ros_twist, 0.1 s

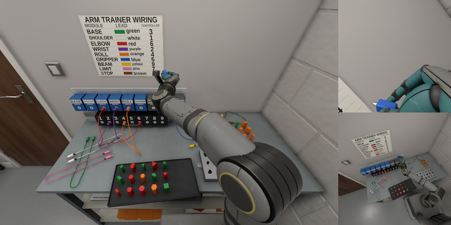R 606 170 419, 88 47 -4, 47 -88 0, 3, tips 14 28 104, 13 49 105, 6 38 53. Base. Camera 25 158 667, 77 -1 -63, -1 -100 0

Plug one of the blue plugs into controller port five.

twist: {linear: {x: 0.000, y: 0.000, z: 0.000}, angular: {x: 0.00, y: 0.00, z: 0.00}}
gripper: {position: 0.000}
thumb: {thumb_x: 0.000, thumb_y: 0.000, thumb_z: 0.000}
index: {index_x: 0.000, index_y: 0.000, index_z: 0.000}
middle: {middle_x: 0.000, middle_y: 0.000, middle_z: 0.000}
cmd_vel: {linear: {x: 0.022, y: 0.307}, angular: {z: 0.00}}
